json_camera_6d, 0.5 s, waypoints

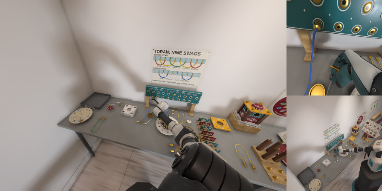R 133 146 964, -37 61 70, 59 -43 69, 1, tips 18 35 106, 19 57 108, 6 45 63, -10 43 56, -22 42 51. Base. Head -45 35. Camera 717, 0 -82 -58
{"arm": {"position": [0.133, 0.146, 0.964], "rotation": [-0.720, -0.666, 0.194, 0.586, -0.433, 0.685], "gripper": 0.001, "thumb": [0.018, 0.035, 0.106], "index": [0.019, 0.057, 0.108], "middle": [0.006, 0.045, 0.063], "ring": [-0.010, 0.043, 0.056], "little": [-0.022, 0.042, 0.051]}, "base": [0.000, 0.000, 0.000], "head": [-0.784, 0.610]}

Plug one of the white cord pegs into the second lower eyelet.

{"arm": {"position": [0.127, 0.180, 0.989], "rotation": [-0.785, -0.604, 0.137, 0.505, -0.495, 0.707], "gripper": 0.000, "thumb": [0.018, 0.040, 0.103], "index": [0.020, 0.050, 0.104], "middle": [0.006, 0.045, 0.063], "ring": [-0.010, 0.043, 0.056], "little": [-0.021, 0.042, 0.051]}, "base": [0.000, 0.000, 0.000], "head": [-0.784, 0.610]}
